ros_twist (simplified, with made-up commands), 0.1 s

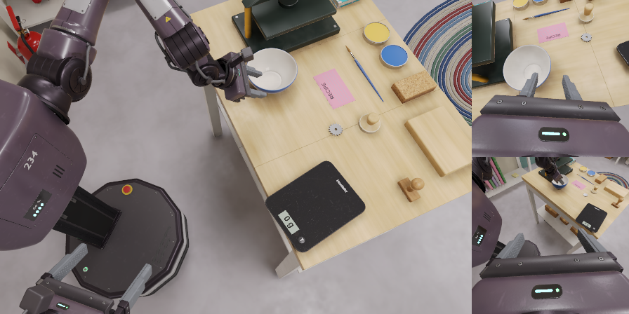R 378 -72 347, -1 78 -62, 99 8 9, 110. L 440 467 128, 51 47 -72, 51 -84 -18, 50. Camera 604 -41 935, -17 33 -93, 93 37 -4

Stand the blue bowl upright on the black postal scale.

right_twist: {linear: {x: 0.000, y: -0.001, z: 0.000}, angular: {x: 0.00, y: 0.00, z: 0.00}}
right_gripper: {position: 0.110}
left_twist: {linear: {x: 0.023, y: 0.018, z: -0.053}, angular: {x: 0.03, y: -0.06, z: 0.03}}
left_gripper: {position: 0.050}
